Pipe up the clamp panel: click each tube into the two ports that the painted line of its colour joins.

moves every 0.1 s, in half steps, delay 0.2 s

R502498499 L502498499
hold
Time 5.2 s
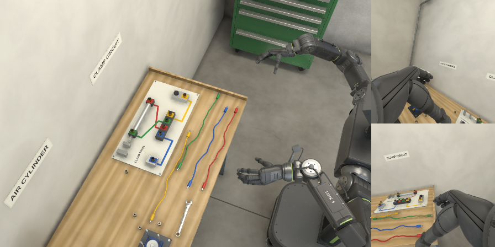C558 R587836534449564442426502567080t513490603i518589604m503590605r489590602l476588586e691849549 L548795390431548554571532562080t513510603i518411604m503411605r489410602l476412586e629787314

Li501500500r500509501l500502501
L503500498m501500500r500536496l502520506
Li502500500m502500500r502554473l505545497
Lr502545457l506552473
Lr502521461l504534460
hold
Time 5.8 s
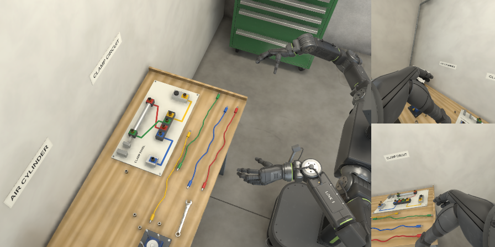C558 R587836534449564442426502567080t513490603i518589604m503590605r489590602l476588586e691849549 L548795390431548554571532562080t513510603i519411604m504411605r489446597l478434591e629787314

Ll500500487
Lr500500498l501500498
Lr500500498l500500498
Ri501500500r500491501l500498501 Ll500499498
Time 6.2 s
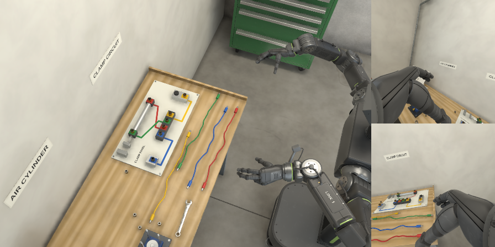C558 R587836534449564442426502567080t513490603i518589604m503590605r489590602l476588586e691849549 L548795390431548554571532562080t513511603i520411604m505411605r491467558l482468552e629787314

Rm501500500r500464495l502480506
Ri502500500m502500500r502446473l505455497 Lr500500499
Rr502456456l506448473
Rl504466460
hold
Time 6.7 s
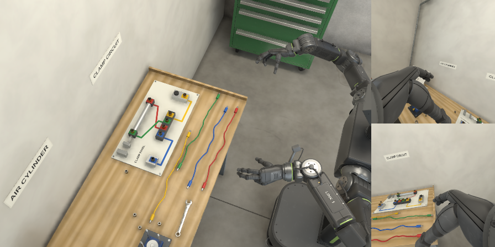C558 R587836534449564442426502567080t513490603i519589604m505590605r490543588l479555589e691849549 L548795390431548554571532562080t513511603i520411604m505411605r491467556l482467550e629787314

Rl500500487
Rr500500498l501500497
R502494499r500500498l500500498 L502494499
R502480499l500501498e500482500 L502480499e498480501
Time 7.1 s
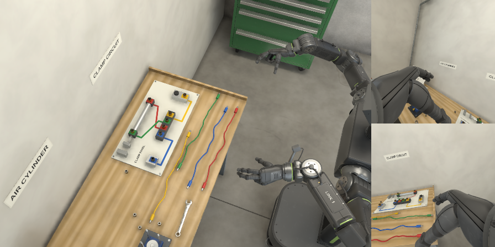C558 R587836534449564442426502567080t513489603i520589604m505590605r491533559l482532552e691849549 L548795390431548554571532562080t513511603i520411604m505411605r491467556l482467550e629787314

R503462498r500500498l500500499e500464500 L502462499e498462501
R503446498l500500499e500450500 L503446498e500448500
R503438498e496446501 L503438498e501444502
R502440499r500501499e496446501 L503440498e501444502
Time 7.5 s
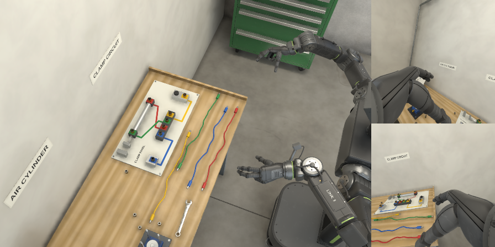C558 R587831534449564442426502567080t513489603i520589604m505590605r491533557l482532550e690846550 L548790390431548554571532562080t513511603i520411604m505411605r491467556l482467550e629784314

R502444499e498446501 L502444499e501446502
R502454499e502452499 L502454499e497452499
R502468499e506462498 L502470499e494462499
hold
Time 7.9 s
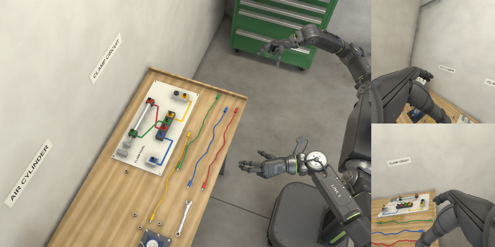C558 R587821534449564442426502567080t513489603i520589604m505590605r491534556l482532550e690836550 L548780390431548554571532562080t513511603i520411604m505411605r491467556l482467550e630774314

hold
hold
hold
hold
B500500499
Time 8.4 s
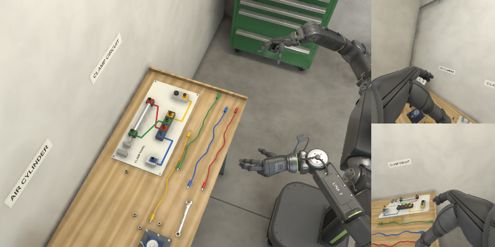C558 R587818534449564442426502567080t513489603i520589604m505590605r491534556l482532550e691831549 L548777390431548554571532562080t513511603i520411604m505411605r491467556l482467550e629769314

B502503492
B507508478
B512514463
B516519450
R495500496 B520523439
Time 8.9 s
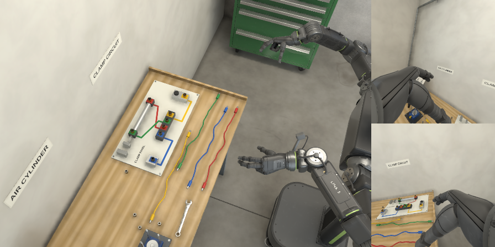C558 R590818536447564444428502569080t513489603i520589604m505590605r491534556l482532550e693831548 L547777394433548556573533560080t513511603i520411604m505411605r491467556l482467550e624769315

B522525433
B523525430
B522524432
B520523437
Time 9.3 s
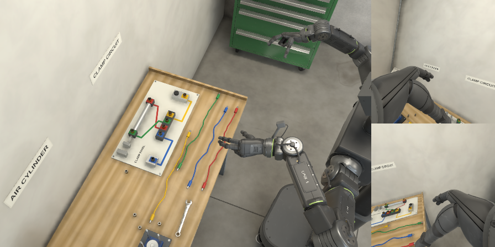C558 R601818546437564456444502583080t513489603i520589604m505590605r491534556l482532550e707831536 L530777415446548569584532544080t513511603i520411604m505411605r491467556l482467550e586769324

B517520445
B514516457
B509511471
L506496498 B504505487
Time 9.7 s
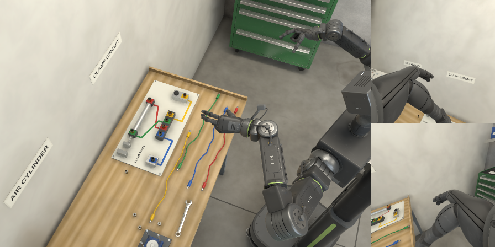C558 R613818554430564468460502591080t513489603i520589604m505590605r491534556l482532550e715831525 L519777438459548578590532528080t513511603i520411604m505411605r491467556l482467550e561769337

hold
hold
hold
hold
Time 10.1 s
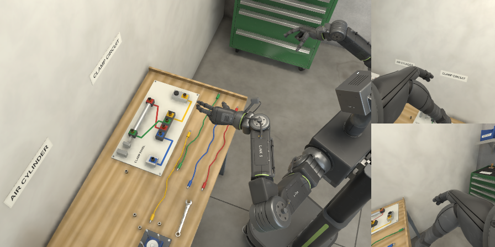C558 R616818555429564470463502593080t513489603i520589604m505590605r491534556l482532550e716831523 L518777443462548579591532524080t513511603i520411604m505411605r491467556l482467550e557769338

hold
hold
hold
hold
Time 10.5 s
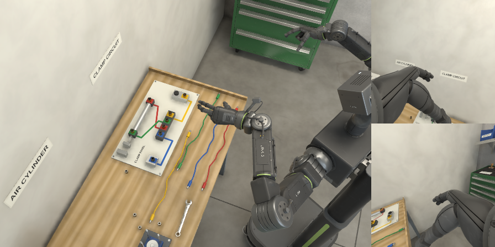C558 R616818555429564470463502593080t513489603i520589604m505590605r491534556l482532550e716831523 L518777443462548579591532524080t513511603i520411604m505411605r491467556l482467550e557769339

R493504497502498499500t500504501i500493501m500496500 L498508497497502499500t500496501i500507501m500504500
R482512498504496495500t500510501i500487501m500490500 L492522496493502500500t500490501i500513501m500510500
R461524500509492492500t500511501i500486501m500488500 L481544493486504497500t500489501i500514501m500512500
R446534498513488487500t500513500i500489500m500488500 L472566490479506497500t500487500i500511500m500512500
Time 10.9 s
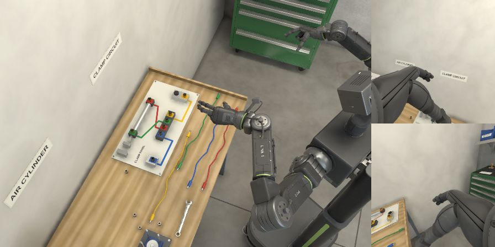C558 R616818555429564470463502593080t513490603i520587605m505589605r491534556l482532550e716831524 L518777443462548579591533524080t513510603i520413605m505411605r491467556l482467550e557769338

R429546495518484483500t500512500i500489500m500488500 L463584488473510496500t500488500i500511500m500512500e487530492
R419554494521482481500t500512500i500489500m500488500 L459598486468510495500t500488500i500511500m500512500e489522495
R415558492522482478500t500513500i500489500m500488500 L460604483465510495500t500487500i500511500m500512500e492514496
R416560489522482478500t500511500i500495500m500489500e424506520 L463608481465512495500t500489500i500505500m500511500e492508503
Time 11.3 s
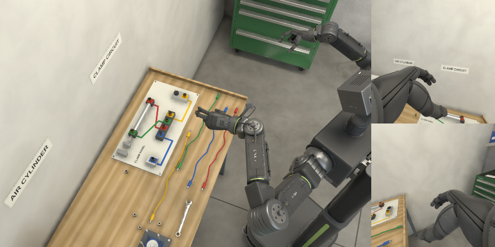C558 R607824555436571470456499590055t513505604i520571606m505574605r491534556l482532550e707834527 L514788441466558574593534517054t513495604i520429606m505426605r491467556l482467550e555774337

R418562485523480477500t500503500i500495500m500495500e429500516 L468610481463512496500t500497500i500505500m500505500e490504507
R421564483524480479500t500503500m500496500 L471610478463512496500t500497500m500504500e486502512
R425566478524480479500t500504499i500496499m500497499 L476610478463512496500t500496499i500504499m500503499e483504514
R426566473523480477500t502524493i499488497m500488496r500500498l501501499 L479610476463512496500t502476493i499512497m500512496r500500498l500500498e479506519
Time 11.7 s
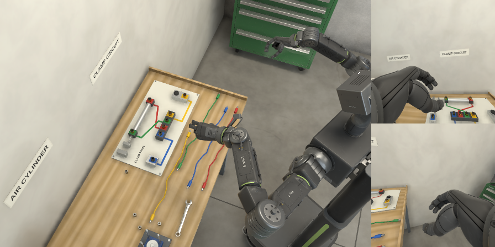C558 R592836553451583474445494583031t513517605i520561606m505561605r491534556l482532550e693836530 L507809438473574562595533502031t513483605i520439606m505439605r491467556l482467550e553776337

R431570465523480477500t500501500i500499500m500499500r500500499l501500500 L487612473462512494500t500499500i500501500m500501500r500499499l501500500
R437570460523480477500t500496501i500503501 L493610471462510494500t500504501i500497501
R443572454523480477500r500500501l500500501 L502610470462512494500t499511503l500500501
R447570449523480477500 L507610467463512496500e472524519
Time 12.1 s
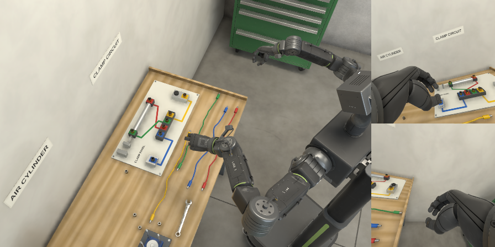C558 R577850548468593482432491573014t513528603i519554605m505555604r491534555l482533549e676839530 L502832433480588542595528486013t513472603i519446605m505446604r491466555l482467550e549778341

R452572443523480477500 L511610466463512496500m500499500e472526519
R457572440522480478500 L517610464463512496500
R462574436522480478500 L522608461463512496500
R464572432522480478500 L526606461465512495500
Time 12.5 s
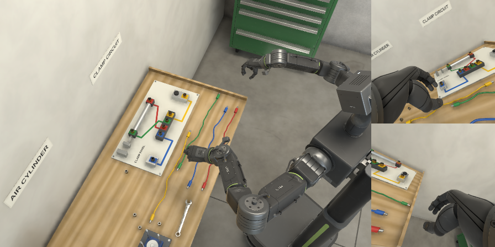C558 R568862541482598492423491564026t513520604i520559606m505558605r492534556l482533550e668842528 L503851428485596525594521475026t513480605i520441606m505442605r492466555l482467550e545782343

R469574429523480480500 L531604460465510495500
R473572427523480480500 L533602459465510495500
R479566432521482481500 L532594462468510495500
R481556440517484482500 L529580468471510496500
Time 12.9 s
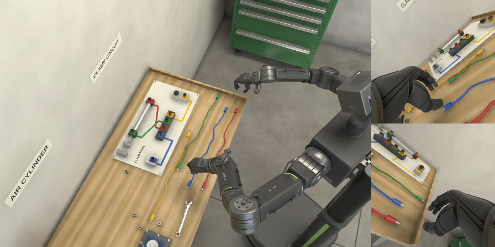C558 R562876529496600504415495552026t513520604i520559606m505558605r491534556l482533550e658846523 L507871420489599504593511464026t513480605i520441606m505441605r491466555l482467550e541791345

R487542456511488488500 L524560474479506497500
R492528470507492493500 L518540481484504498500
R499514484505496497500e487498494 L512520489
hold
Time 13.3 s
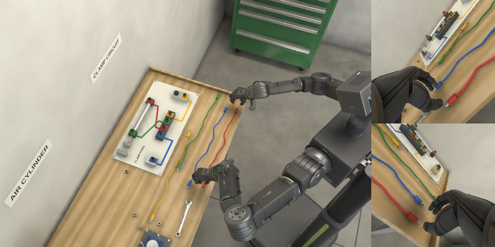C558 R558888518507598516409499542026t513520604i520559606m505558605r491534556l482533550e650849517 L512888413492599485591501457026t513480605i520441606m505441605r491466555l482467550e540808343

hold
R503500501
hold
hold
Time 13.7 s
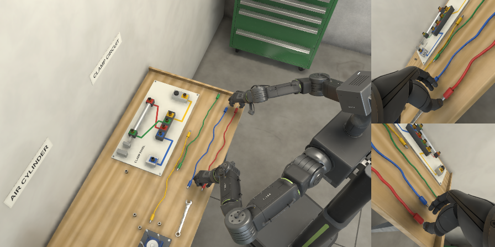C558 R557889517508598518409500541026t513520604i520559606m505558605r491534556l482533550e649849517 L513889412492598483590500457026t513480605i520441606m505441605r491466555l482467550e541810342

hold
R504498499
L504496499
R504498499
R504498499
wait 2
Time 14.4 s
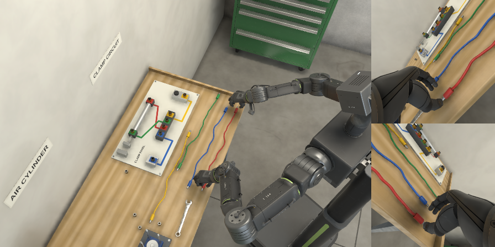C558 R558889517508598518409500541026t513520604i520559606m505558605r491534556l482533550e649849518 L513889412492598483590500457026t513480605i520441606m505441605r491466555l482467550e541810342

hold
R502506496500498500500 L505506504501498502500
R500516493 L506514508
R501526490499496503500 L507524510501496502500e524586489
R498532489499496503500 L506530513502494503500e529598493
R500532493501496502500 L506532508e525580498
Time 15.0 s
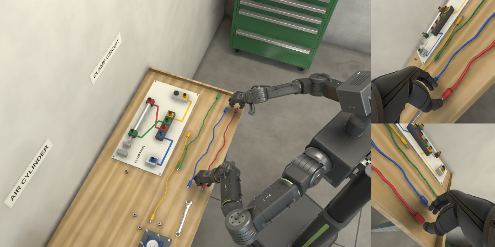C558 R557890516508598518409500541026t513520604i520559606m505558605r491534556l482533550e649849517 L513890413492598483590500457026t513480605i520441606m505441605r491466555l482467550e541814342

R502528496 L506528506
R503520498 L504520502
R503514501 L503512501
L503506501
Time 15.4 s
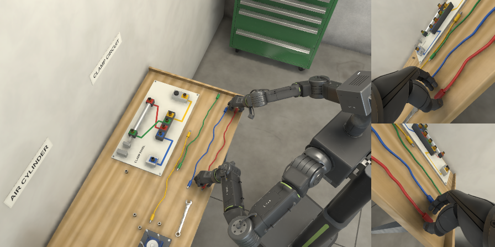C558 R557896515507598518408499539026t513520604i520559606m505558605r491534556l482533550e650851516 L514896415491598484592501460026t513480605i520441606m505441605r491466555l482467550e546827341

hold
hold
Rt500503500i501497500m500497500 Lt500496500i500504500m500502500
Rt500505500i500495500m500495500 Lt500494500i500506500m500505500
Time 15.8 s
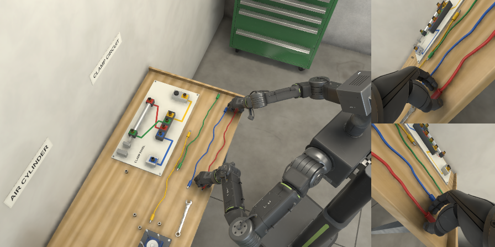C558 R557898515506598518408498538026t513520604i519558605m505558605r491534556l482533550e650852515 L514898415491598484592502460026t513480605i519441606m505441605r491466555l482467550e546830341

Ri500495500 Lt500494500
Rt500504500i500494500m500495500 Lt500495500i500507500m500505500
Rt500504500i500493499m500495500 Lt500495500i500507499m500505500
Ri500492499m500495500 Lt500495500i500507499m500505500
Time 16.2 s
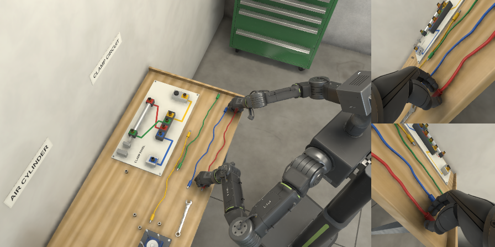C558 R557898515506598518408498538017t513525604i520556606m505553605r491534556l482533550e650852515 L513898415491598484592502460016t513474605i520446606m505446605r492466555l482467550e546830341

Rt500504500i500493499m500495500 L503500498t500495500i500507499m500505500
Rt500499500i500495500m500500499 Lt500495498i500503499m500501499
Rt500503499i500499499m500498499 Lt501488496i499505498m500503498r500500499l501500498
Rt500510497i499496498m500496498r500500498l500500499 Lt502482493i498508497m500506497r500500497
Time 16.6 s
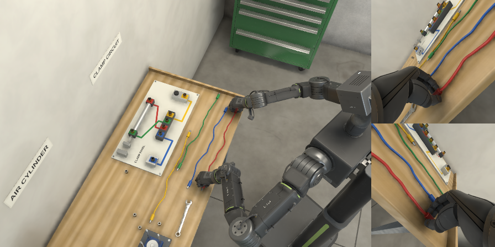C558 R557898515506598518408498538011t513526605i520550606m505549606r491534556l482533550e650852515 L514898415491598484592502460010t513473605i520450606m505450606r491466555l482467550e546829341

Rt501517494i498493497m500492497l500500498 Lt502482493i498509497m499508497
Rt502518493i498492497m499492496r500500497l501500498 Lt502482493i498510496m499509496l501500498
Rt502517494l501500498 Lr500500498
Ri499492497m499491496r500500498l501500498 Li499511496r500500498l500500498
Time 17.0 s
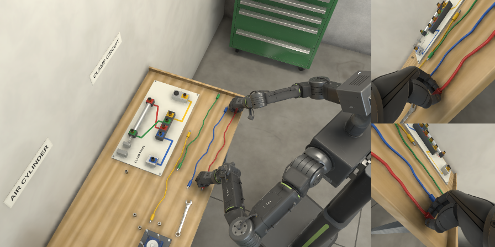C558 R557898515506598518408499538008t513528604i519550605m505549605r492534554l482533548e650852515 L514898415491598484592502460008t513471604i519450606m505450605r492466553l482467548e546829341

Rr500500498 Lr500500498l500500498
Rr500500498l500500498
Lr500500498l500500498
Rr500500498l500500498
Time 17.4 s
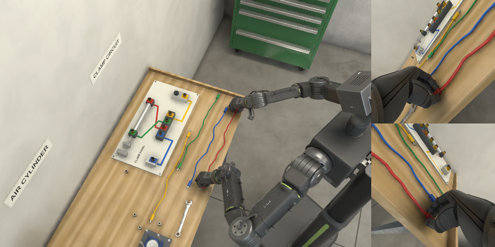C558 R557898515506598518408499538008t513528604i520549605m505548605r492534552l483533547e650852515 L514898415491598484592502460008t513471604i520450605m505450605r492466551l482467546e546829341

hold
R504496499 L503494501r500499498l500499499
R503490501498500501500m500492497r500501498l500501499 L504488502
R502480503494502502500 L505478511503500498500
R501470509489506502500 L509470520508500494500
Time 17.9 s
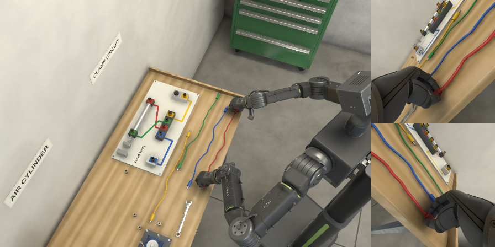C558 R557898515506598518408499538008t513528604i520549605m505548605r492534550l482533545e650852515 L514897415491598484592502460008t513471604i521450605m505450605r492466548l482466544e546829341

R500462514483512507500 L515464536515502490500
R499460520476514511500 L519460550523502487500
R498462523471518515500m499492496r500501499l500501499 L521460563529502485500r500499499l500499499
R498464526468520517500 L525464570533502485500
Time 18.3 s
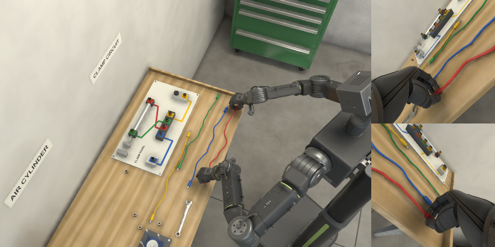C558 R556892516504599510410500543008t513528604i520549605m505549605r492534548l482534544e650851516 L515892420495599490591500459008t513471604i521450605m505450605r492465548l482466544e545828341

R497466528469522518500 L525466573533502485500
R498466530468522521500 L525466573535504484500
R499466527470520523500 L525466573535504484500
R499468527470520523500 L526466574535502484500
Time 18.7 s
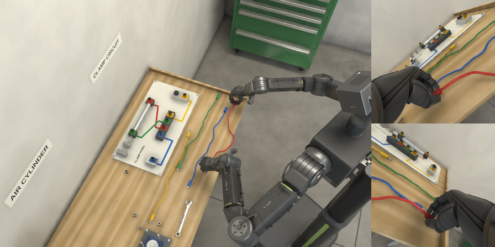C558 R555885521492599489417500555008t513528604i520549605m505548605r492535547l482535543e654851518 L520885435506599512591500458008t512471604i521450605m505450605r492465547l481465543e546834344

R499468527470522523500 L526466574535502484500
R500468529471522525500 L526468574535502484500
R501470526473522525500e521506503 L526468574535502484500
R500470524475520527500 L525470573533502485500
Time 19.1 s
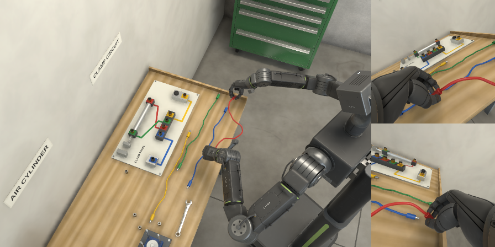C558 R554879526476593472425500566008t513528604i520549605m505548605r492535547l482535543e657852519 L524879449517593533590499456008t512471604i521451605m505450605r492465547l482465543e547842349

R500472524476520526500 L523472566532502486500
R502476521478516522500 L519474557528502488500t504482493r499499500
R502482513484512516500 L516480542522502490500
R501486509491508511500 L512486528514502493500
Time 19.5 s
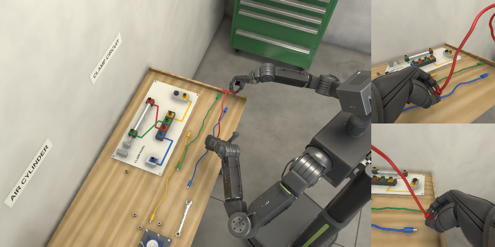C558 R553875529460584463433500574008t513528604i520549605m505548605r492535547l482535543e660853519 L528874461524584548589500455008t512471604i521451605m505450605r492464547l482465543e548849354

L507492514
R501496502499502503500
hold
hold
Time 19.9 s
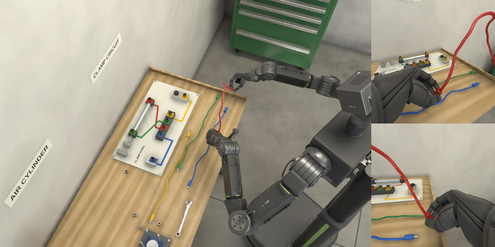C558 R552872531453579461436500577008t513528604i520549605m505548605r492535547l482535543e662854518 L530872466528579555589500454008t513471604i521450605m505451605r491464547l481465543e549853357

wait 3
L504500499
hold
hold
L502500499
hold
hold
B500499501
Li497511496m500507497 B504496507
B511490518
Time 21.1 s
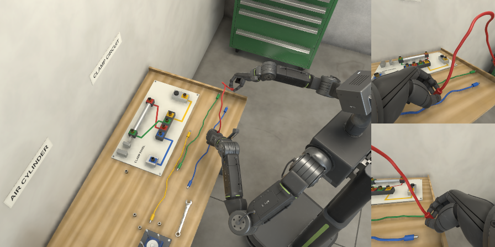C558 R552872531453579461436500577008t513528604i520549605m505548605r492535547l482535543e662854518 L530872466528579555589500454008t513471604i521450605m505451605r491464547l481465543e549853357

B520483531
B528477543
B535471554
B541467562
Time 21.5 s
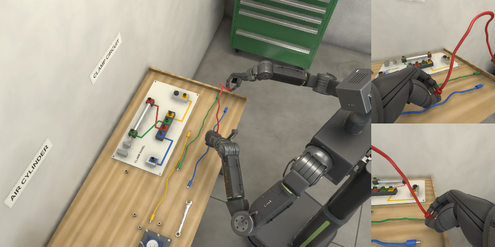C558 R544872531455579458431500572008t513528604i520549605m505548605r492535547l482535543e652854529 L526872465524579557592500461008t513471604i520450606m505451605r491464547l481465543e554853359

B545464569
L502498499 B547462573
B548461575
B549461574
